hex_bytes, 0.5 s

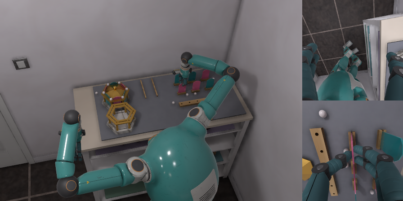R 233 1568 1494, -1 100 2, -22 -2 97, 1, tips 0 -9 146, 12 9 147, -12 10 147. L -339 1395 888, 0 100 -1, -1 1 100, 126, tips 0 75 145, 12 -74 147, -12 -74 147. Base. Camera 1682, 1 76 65, 100 -1 0

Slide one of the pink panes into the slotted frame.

809801731800800800FFF8008B37B080077C7C68007A37C4800800800800800800000800800800800800800800800800800800800
